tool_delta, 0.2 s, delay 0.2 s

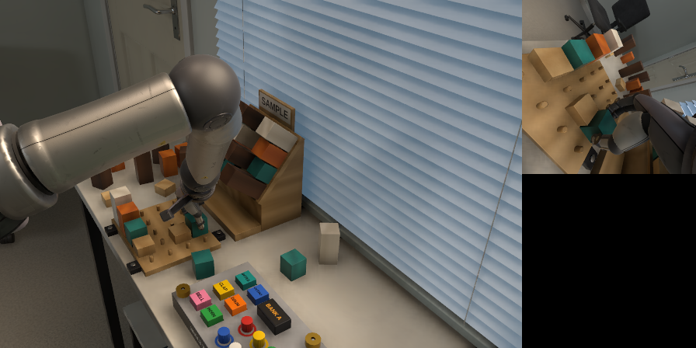R -138 627 861, 18 98 12, -53 -1 85, 31, tips 13 17 104, 20 61 105, 5 61 106, -9 37 47. Base. Camera 1390, 0 51 86, 100 0 0

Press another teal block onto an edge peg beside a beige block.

R496497475500501500511t500493500i500506500m500506500r500499502 B500500500
